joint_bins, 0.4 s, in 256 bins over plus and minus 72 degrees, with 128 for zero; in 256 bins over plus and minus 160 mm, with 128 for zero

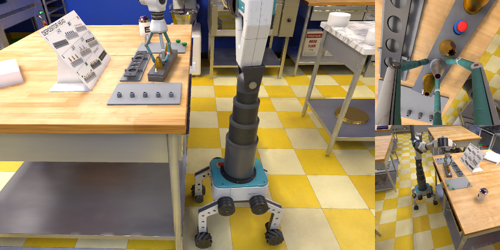R joints -45 126 36 121 -77 65 66, 397 -230 956, 0 0 -100, -97 23 0, 52, tips 0 -32 199, 28 16 200, -28 16 200. Torso joints 360. Base. Camera 306 1060 1438, -2 -83 -56, -100 4 -2

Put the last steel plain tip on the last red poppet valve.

134 126 131 128 134 135 125 76 128 128 128 128 128 128 128 128 128 128 128 128 128
